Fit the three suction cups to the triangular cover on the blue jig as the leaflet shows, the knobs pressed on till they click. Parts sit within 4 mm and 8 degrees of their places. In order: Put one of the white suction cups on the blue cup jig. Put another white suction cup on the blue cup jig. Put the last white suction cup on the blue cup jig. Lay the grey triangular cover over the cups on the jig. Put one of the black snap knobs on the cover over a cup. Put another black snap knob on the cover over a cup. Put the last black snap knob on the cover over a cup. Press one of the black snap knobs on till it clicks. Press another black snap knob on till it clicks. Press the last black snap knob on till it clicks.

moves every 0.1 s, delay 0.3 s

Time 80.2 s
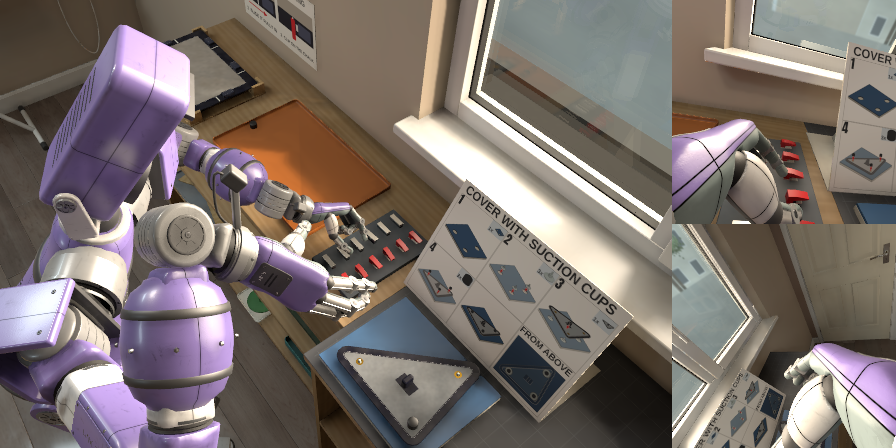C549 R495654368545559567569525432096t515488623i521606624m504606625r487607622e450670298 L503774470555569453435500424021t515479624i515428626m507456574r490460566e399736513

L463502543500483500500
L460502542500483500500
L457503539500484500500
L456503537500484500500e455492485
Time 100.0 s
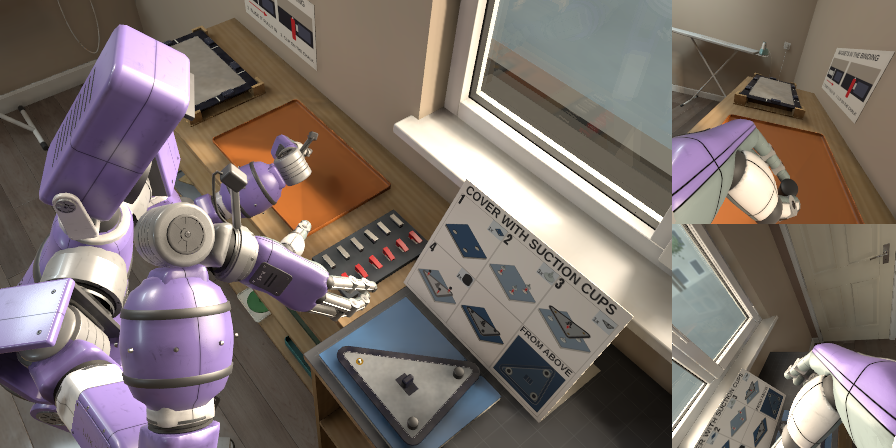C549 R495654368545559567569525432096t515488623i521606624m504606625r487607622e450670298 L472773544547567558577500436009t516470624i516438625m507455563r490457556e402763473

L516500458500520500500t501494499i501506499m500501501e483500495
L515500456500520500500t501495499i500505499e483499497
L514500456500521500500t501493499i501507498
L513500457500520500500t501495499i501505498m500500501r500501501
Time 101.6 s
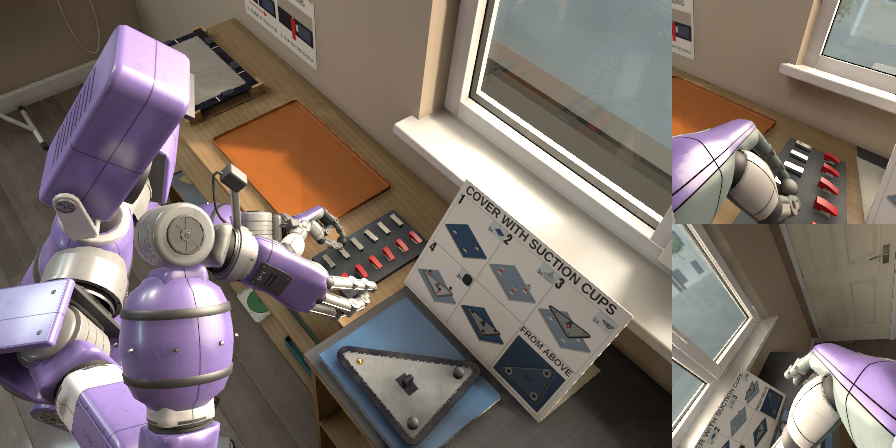C549 R495654368545559567569525432096t515488623i521606624m504606625r487607622e451670298 L495774467571567479472500404008t516470624i515438625m507456566r490458558e384762472

L506499452499521500500i502510497e515500507
L505500451500521500500e518500506
L505501452500520500500e520500505
L505502453500520500500i501510497e522500504
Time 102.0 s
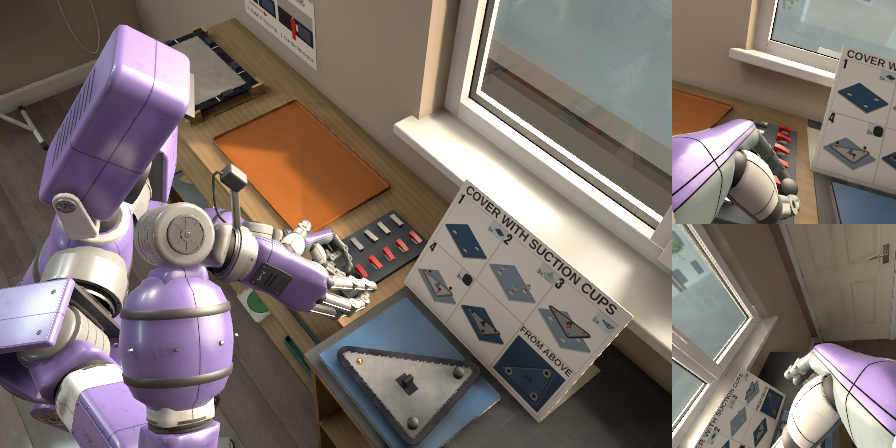C549 R495654368545559567569525432096t515488623i521606624m504606625r487607622e450670298 L498774447562567460446500416008t516470624i515438625m507455563r490457556e388762475

L505503453499520500500e524500502
L505506458499517500500e522500501
L504509465499514500500
L503510475500511500500
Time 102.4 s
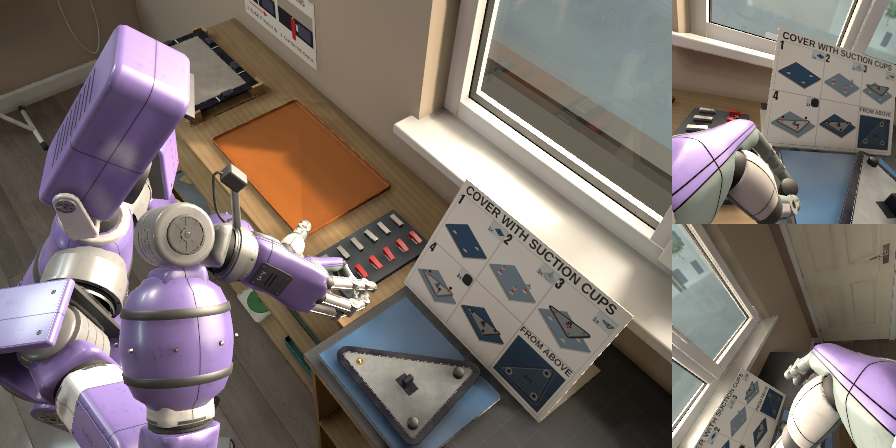C549 R495654368545559567569525432096t515488623i521606624m504606625r487607622e451670298 L500774426548567443424500435008t516470624i516438625m507455563r490457556e396762476

L501510484500507500500
L500507493t501492498i501508498
Lt501495499i501505499
Lt500496499i500504499m500501502r500501502
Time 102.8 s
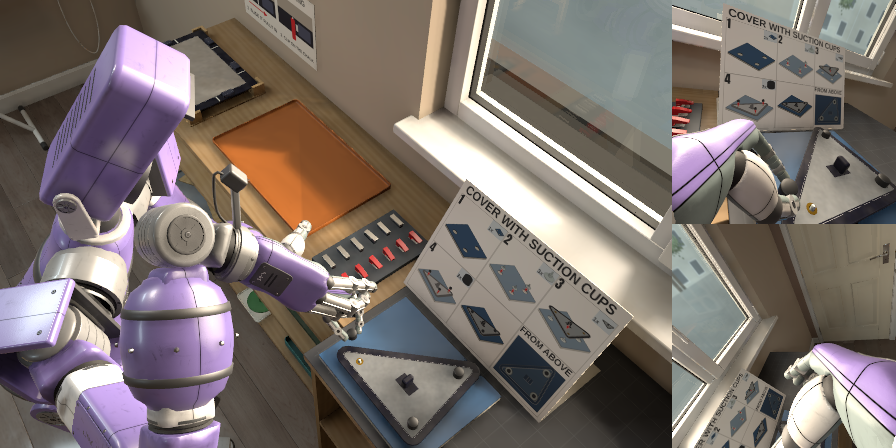C549 R495654368545559567569525432096t515488623i521606624m504606625r487607622e451670298 L501777410535567434412500453008t516470624i515438625m507455563r490457556e404762476

hold
L501500500m500501503r500501503
L503500496500501500500
L505500491
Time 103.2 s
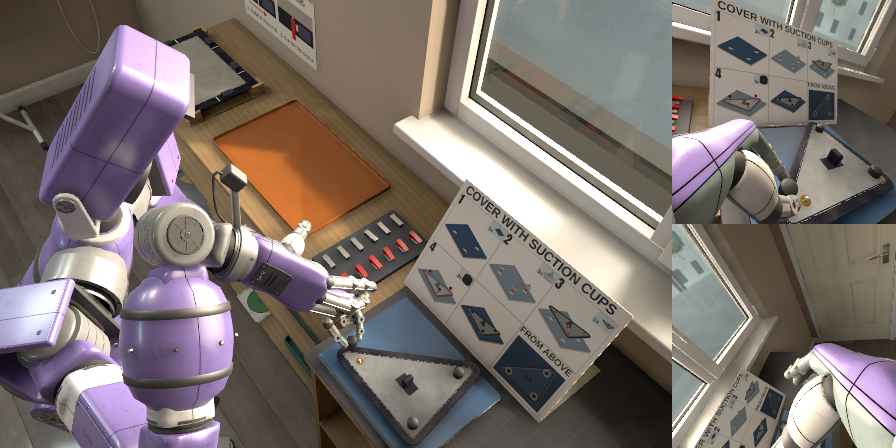C549 R495654368545559567569525432096t515488623i521606624m504606625r487607622e451670298 L501779408533567433411500455009t516470624i515438625m507455563r490457556e405762475

L507501486
L507502483
L506504485
L505505491
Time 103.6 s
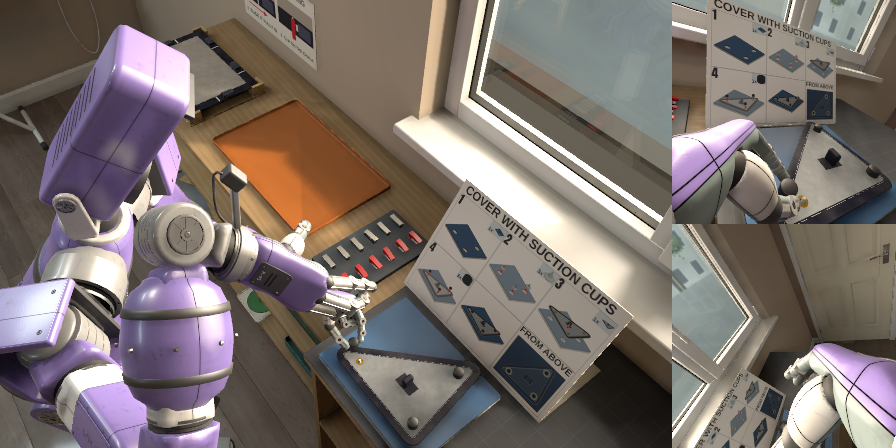C549 R495654368545559567569525432096t515488623i521606624m504606625r487607622e451670298 L502779407533567433410500456008t516470624i515438625m507456566r490458559e406762474

L503506495
L501506498
L500506500
L500506501
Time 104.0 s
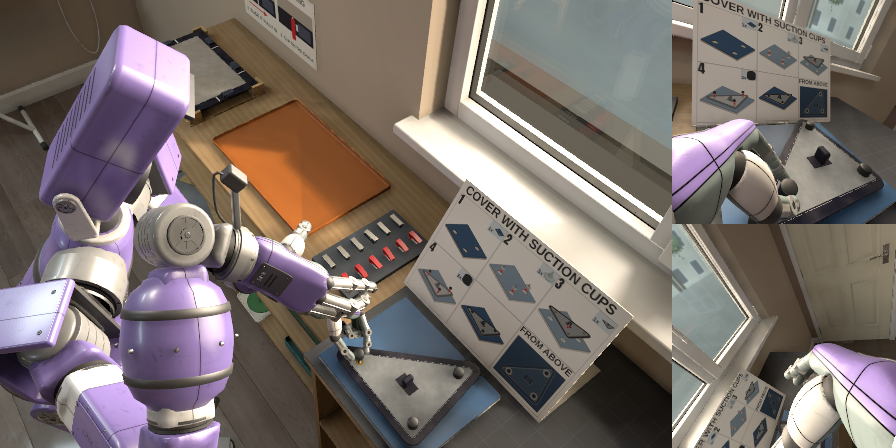C549 R495654368545559567569525432096t515488623i521606624m504606625r487607622e451670298 L505781401533567433410500456008t516470624i515438625m507456566r490458559e409764468

L500506501
L500504500t500497499i500503499
L500502500t500499500i500501500
Lt500501500i500499500
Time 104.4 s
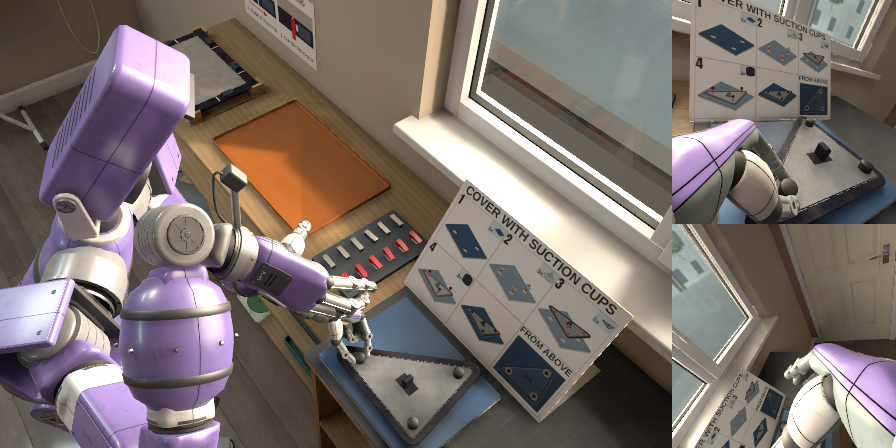C549 R495654368545559567569525432096t515488623i521606624m504606625r487607622e451670298 L505783400533567433410500456009t516470624i515438625m507456566r490458559e408764468

Lt500501500i500499500
Lt500502500i500498500
Lt500502500i500497500
Lt500503500i500496500
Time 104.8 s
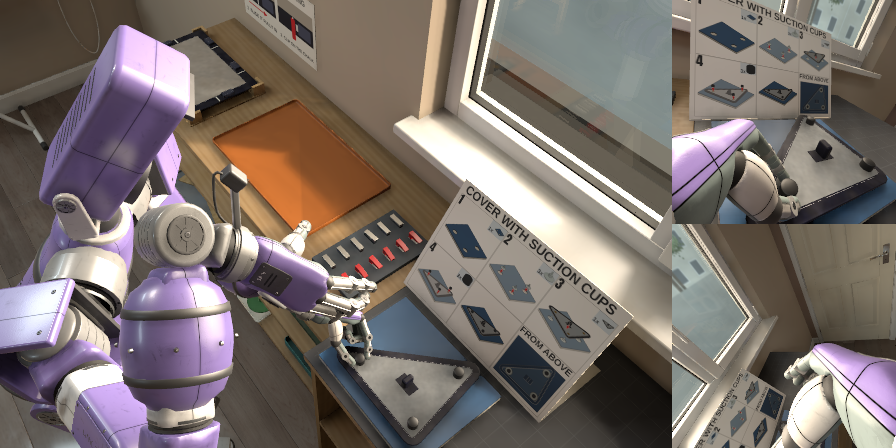C549 R495654368545559567569525432096t515488623i521606624m504606625r487607622e451670298 L505784400533567433410500456010t516471624i515437626m507456566r490458559e408764467

Li500496500m500500502r500501503
Lm499499504r500501505
Lm499500506r500501505
Lm500500502r500501504
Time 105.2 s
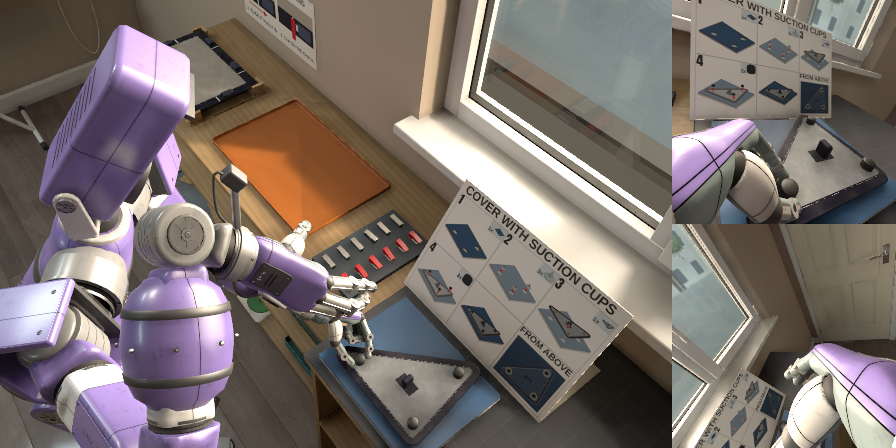C549 R495654368545559567569525432096t515488623i521606624m504606625r487607622e451670298 L505784401533567433410500456014t516474624i515434626m507456566r490458559e408764467

Lt499500500m500500502
Lm500500502
Lr500500501
Lm500500502
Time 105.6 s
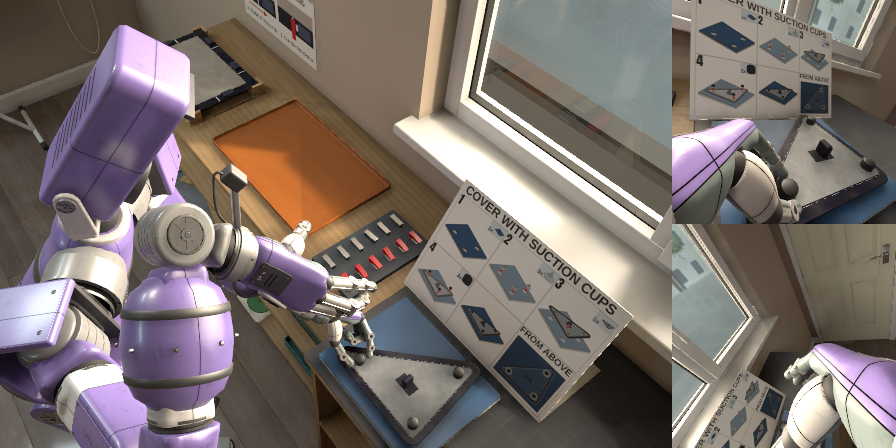C549 R495654368545559567569525432096t515488623i521606624m504606625r487607622e451670298 L505784401533567433410500456017t516475624i515431626m506456571r490459565e408764467

L500499500m500500502
L500495500501500500500
L500491500503501499500
L500490499507503498500e509497505
L500493499511505497500e512497507
L500493498514506496500e513497506
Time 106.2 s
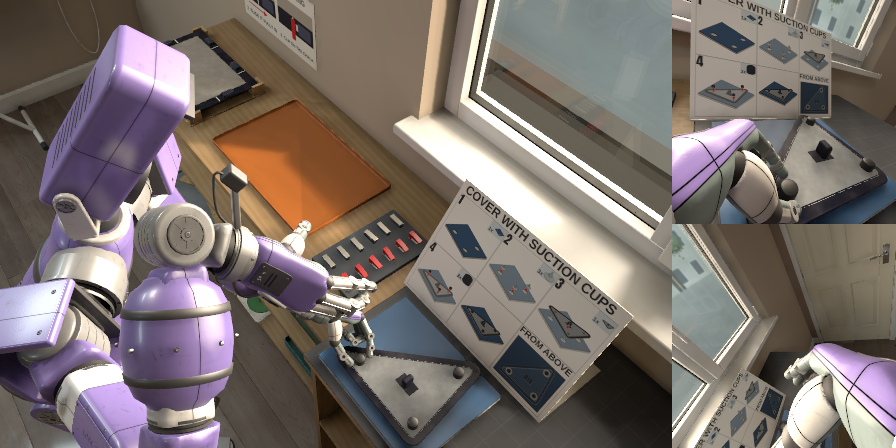C549 R495654368545559567569525432096t515488623i521606624m504606625r487607622e451670298 L505784401533567433410500456017t515475624i515431626m506456574r490460566e408764467

L500493498516507495500
L500492498517508494500
L499493498517508495500
L500493498517507495500
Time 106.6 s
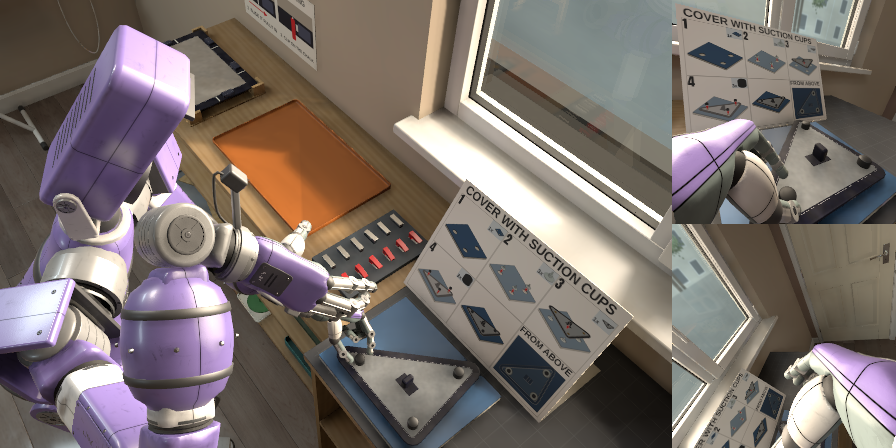C549 R495654368545559567569525432096t515488623i521606624m504606625r487607622e451670298 L505780400532575442408509462017t515475624i515431626m506456574r490460566e412763469

L500493498516507495500
L500493498516507495500
L499493498516507495500
L499495498514506496500
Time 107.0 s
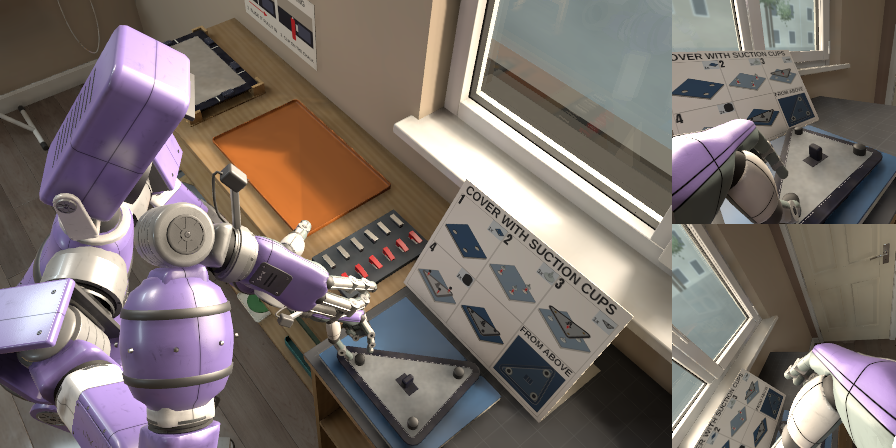C549 R495654368545559567569525432096t515488623i521606624m504606625r487607622e451670298 L505778400532585458406524476017t515475624i515431626m506456574r490460566e418761471

L499496498511505497500e512495503
L500497499508504498500e509496503
L500498500506503498500
L500499500
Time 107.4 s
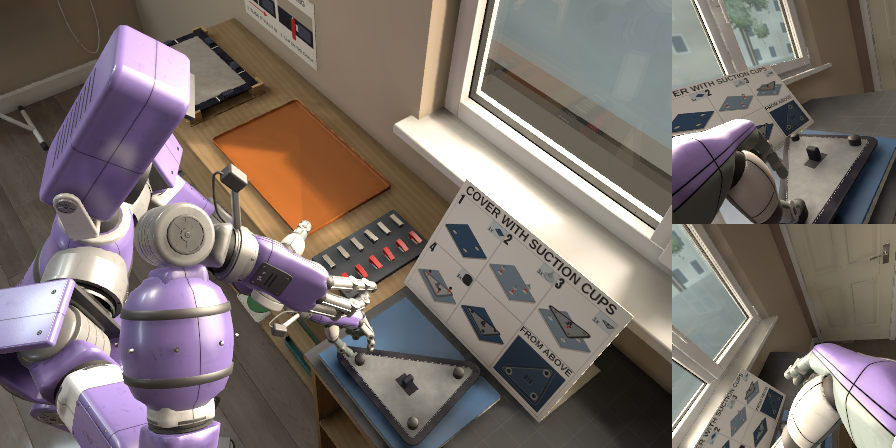C549 R495654368545559567569525432096t515488623i521606624m504606625r487607622e451670298 L505775400535590475406534492017t515475624i515431626m506456574r490460566e423760471

hold
hold
hold
Lt515495501i499489500m500501504r500500501
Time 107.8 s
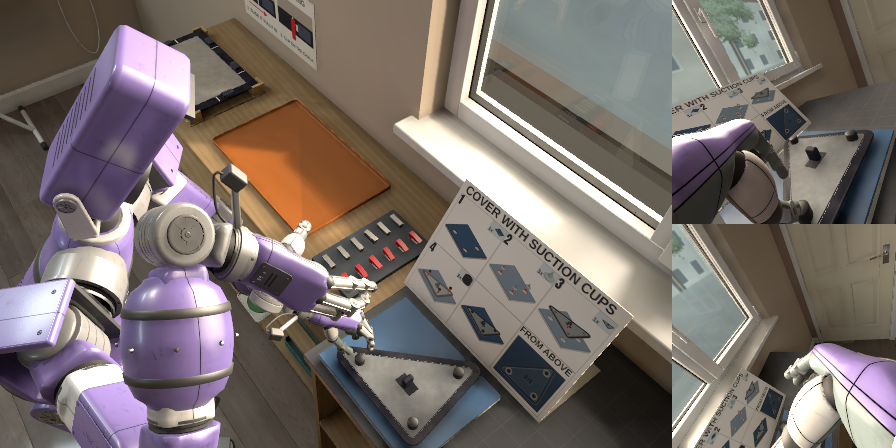C549 R495654368545559567569525432096t515488623i521606624m504606625r487607622e451670298 L505774400537591481407537499017t515475624i515431626m506456574r490460566e425759471

Lt540476492i500467497m498491530r500501516
Lt551456477i507440483m496449551r497475548
Lt537441461i510441474m497405533r493423547
Lt503440455i510462478m500405501r493402518
Lt489461469i506485488m502442481r496423489
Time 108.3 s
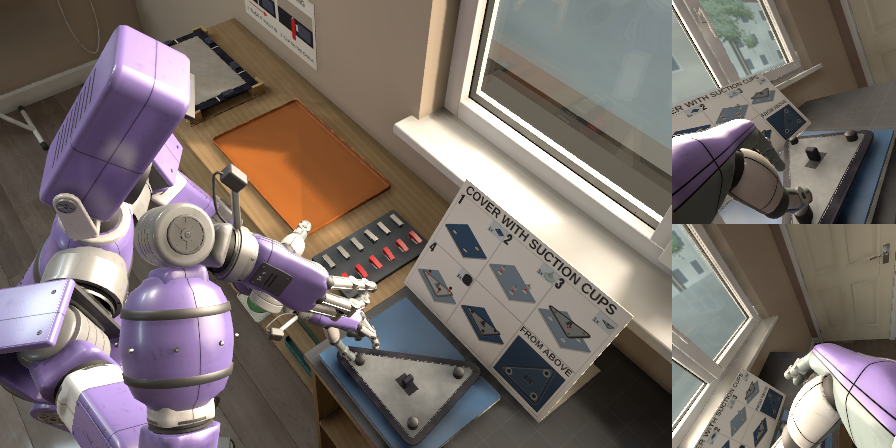C549 R495654368545559567569525432096t515488623i521606624m504606625r487607622e451670298 L505774400537591481407537499016t542463622i515410625m506455593r490461575e425759471

Lt488483488i503494494m502481487r499466482
Lt498501501i498507507m500499499r500490491
Lt497513510i491536524m499536517r500519511
Lt489527513i490570528m500585504r504571513
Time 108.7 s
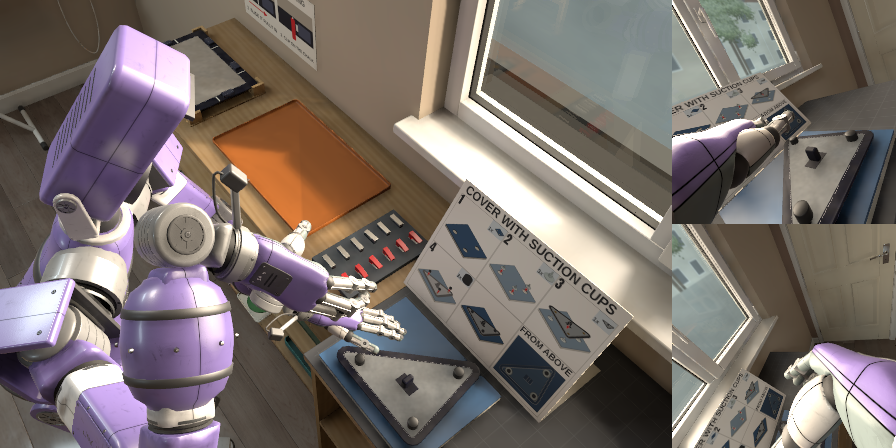C549 R495654368545559567569525432096t515488623i521606624m504606625r487607622e451670298 L505774400536591481407537499026t561399575i526360601m504355610r483364606e425759471

Lt477539509i494580516m502594470r507596480
Lt468543496i499555503m503564450r506575454
Lr504531452
Lt484519493
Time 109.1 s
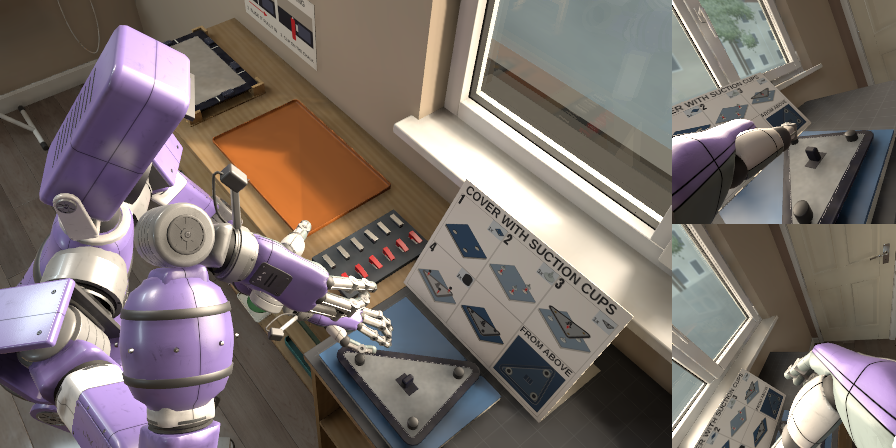C549 R495654368545559567569525432096t515488623i521606624m504606625r487607622e451670298 L505774400536591481407537499000t552416587i516408628m504415623r485407620e425759471

Lt494506498i500503499m500501496r500500492
L500501500t498503498i500503499r500500497
L500506500t498502499i501505499m500500499
L500512499t498502499
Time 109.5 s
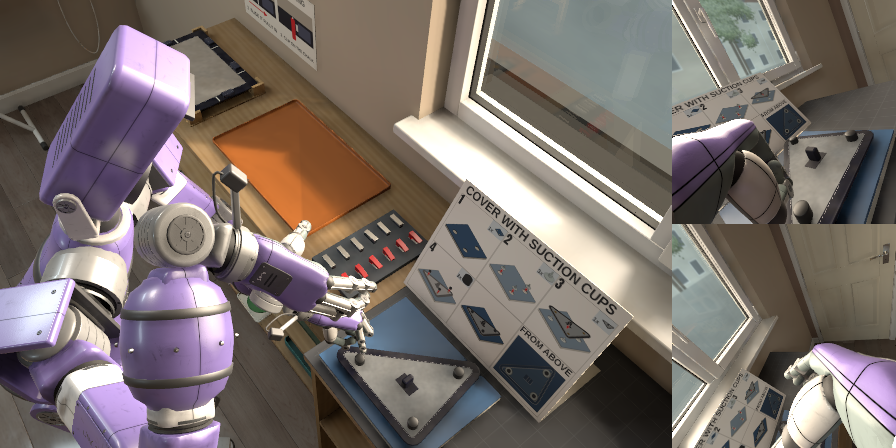C549 R495654368545559567569525432096t515488623i521606624m504606625r487607622e451670298 L505774400536591481407537499000t523453581i516446626m506456576r490460568e425759471

L499514499
L499512499
L500511500
L500509500
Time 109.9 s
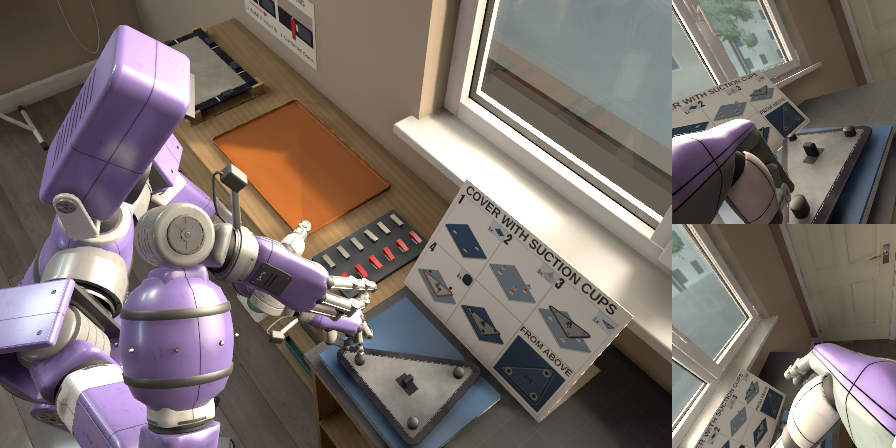C549 R495654368545559567569525432096t515488623i521606624m504606625r487607622e451670298 L505777400536591481407537499000t521456580i518452624m506457574r490460566e424759471

L500508501
L500510501
L500512500i499498501
L500514500
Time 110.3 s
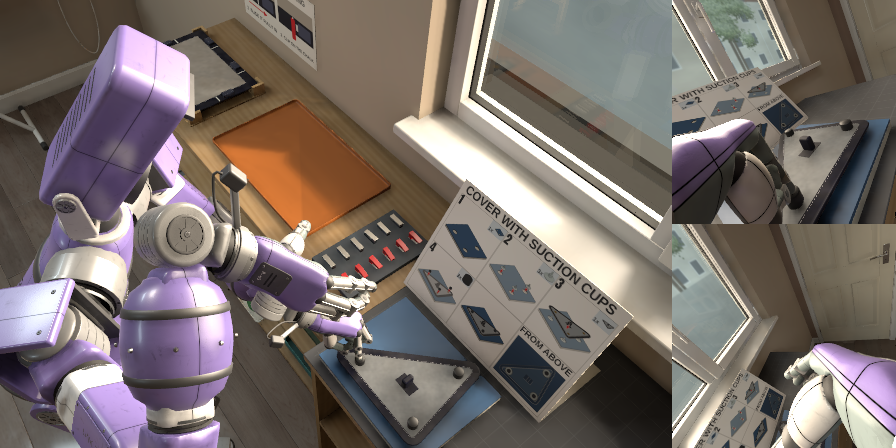C549 R495654368545559567569525432096t515488623i521606624m504606625r487607622e451670298 L505781400537591481407537499000t521456580i518453624m506457574r490460566e423760471

L500514501501500502500
L500514501
hold
hold
